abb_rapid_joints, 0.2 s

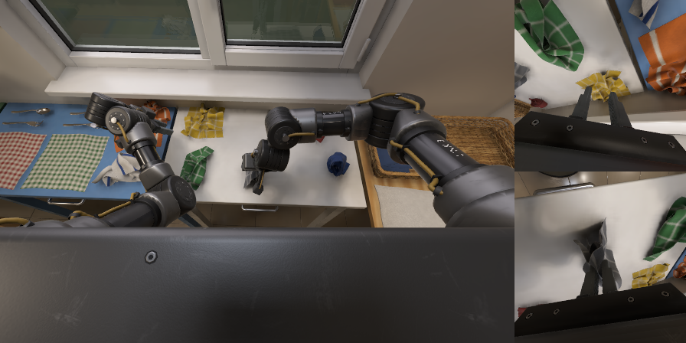R joints 64 9 -96 102 -69 -46 171, 441 10 890, 31 22 -92, -8 97 21, 8. L joints 29 -8 32 93 32 -108 -104, 576 328 930, 36 -39 -85, 73 69 0, 31. Torso joints 864. Base. Head 0 64. Camera 112 0 1538, 43 0 -90, 0 -100 0
T_ROB_R: MoveAbsJ [63.9,9.0,-96.5,102.3,-68.5,-45.6,171.0], vmax, fine, tool0;
T_ROB_R: g_MoveTo 8.0;
T_ROB_L: MoveAbsJ [28.9,-8.4,31.5,93.0,32.1,-107.8,-103.5], vmax, fine, tool0;
T_ROB_L: g_MoveTo 30.9;
Set_torso [864.1];
Set_base [0.0,0.0,0.0];
Set_head [0.1,64.2];

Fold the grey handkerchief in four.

T_ROB_R: MoveAbsJ [62.2,11.8,-92.0,106.9,-74.1,-46.8,173.0], vmax, fine, tool0;
T_ROB_R: g_MoveTo 6.2;
